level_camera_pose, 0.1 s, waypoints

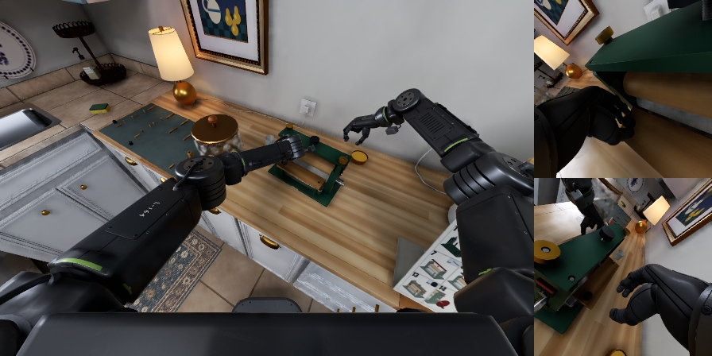R 324 447 528, -2 100 2, -79 -3 62, 28, tips 12 19 105, 20 60 106, 6 60 106, -9 34 56, -18 33 50. L 67 549 517, 8 99 7, 37 4 -93, 15, tips 11 -25 104, 21 -55 106, 5 -50 104, -9 -36 47, -18 -35 43. Base. Head 0 52. Camera 660, 0 79 61, 100 0 0
R581612382498600502421497562028t500500500i500500500m500500500r500500500l500500500 L517637379508599507537504407015t500500500i500500500m500500500r500500500l500500500 B500500500 E500500

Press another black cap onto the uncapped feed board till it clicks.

R581612382499600501421498562028r500500499l501500499 L517637380508599507537504407024t501507500i499495500m500491501r500500501l500502502 B500499500 E499500
